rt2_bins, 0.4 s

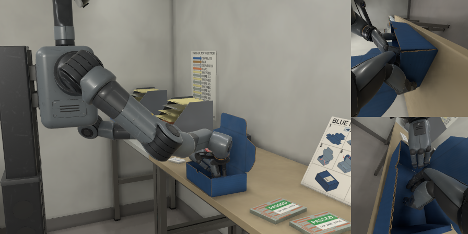R 594 5 820, 9 2 -100, 33 94 5, 26, tips 17 28 123, 26 71 125, 6 70 124, -15 71 121. L 616 140 839, 73 6 -68, -8 100 0, 17, tips 18 -23 123, 25 -59 125, 6 -56 123, -13 -55 121. Base. Camera -2 -1288 1344, 31 93 -18, 95 -31 -2

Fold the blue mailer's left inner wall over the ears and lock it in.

0 128 128 128 128 128 128 133 128 124 128 128 128 128 128 128 128 128 128 128 129 130 129 129 128 126 252 129 121 126 127 133 127 128 132 128 128 129 128 128 128 128
